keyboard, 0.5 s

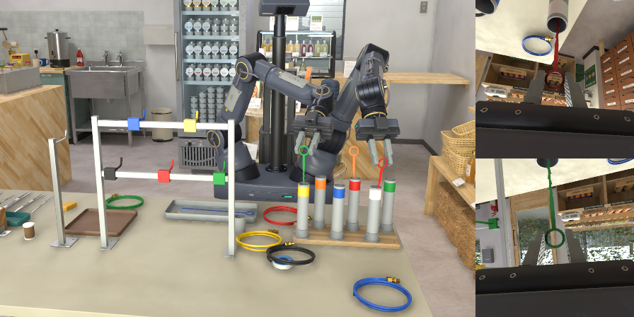R 186 353 1349, -34 48 -81, 92 0 -38, 29. L 393 377 1311, 4 77 -64, 100 2 9, 29. Base. Camera 632, 0 27 96, 100 0 0

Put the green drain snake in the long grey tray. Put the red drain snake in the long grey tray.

R> d12 r101 w31 k9 j4 x8 L> r1 x6
